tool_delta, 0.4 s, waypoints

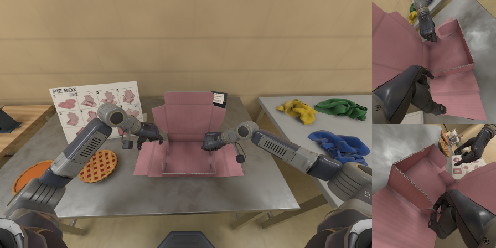R 118 579 397, 0 95 30, -100 -1 2, 0, tips 18 35 105, 20 50 106, 7 45 63, -10 43 56, -22 41 51. L -160 501 367, -17 98 6, -91 -13 -40, 55, tips 16 3 124, 15 -90 125, 6 -43 74, -10 -40 66, -22 -39 60. Base. Head 0 45. Camera 612, 0 71 71, 100 0 0

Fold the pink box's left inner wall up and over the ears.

R501498511500501500501t502519489i504483487m500500500r500500500l501499501 L494520518512507512477t500481482i500511485m500500501r500500500l500500500 B500500500
